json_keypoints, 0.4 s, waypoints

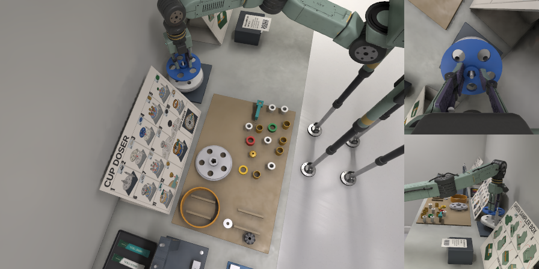R 851 182 146, 0 1 -100, 79 62 0, 33. Base. Camera 537 753 961, 17 -35 -92, -95 -29 -7
{"arm": {"points": [850.7, 181.1, 265.8, 830.1, 165.5, 145.7, 871.6, 198.0, 145.9]}, "base": [0.0, 0.0, 0.000]}

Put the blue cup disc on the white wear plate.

{"arm": {"points": [851.3, 181.4, 235.7, 833.8, 168.0, 115.7, 868.6, 195.7, 115.8]}, "base": [-0.1, 0.2, 0.000]}
